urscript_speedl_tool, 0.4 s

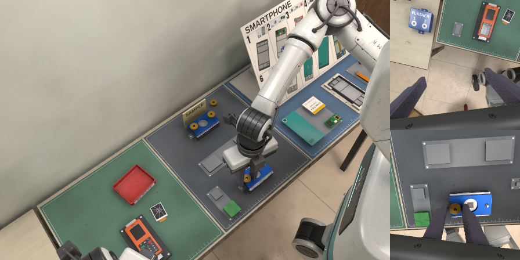R 88 894 440, 0 100 0, 89 0 46, 32. L -150 708 89, 0 100 0, 48 0 88, 128. Base. Camera 1743, -5 83 56, 100 6 0

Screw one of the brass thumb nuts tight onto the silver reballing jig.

speedl(in_tool([-0.001, 0.000, -0.001, 0.00, 0.00, -2.01]), a=5) # right
rq_move(192) # right
speedl(in_tool([0.000, 0.000, 0.000, 0.00, 0.00, 0.00]), a=5) # left
rq_move(0) # left
set_base([0.000, 0.000, 0.000])
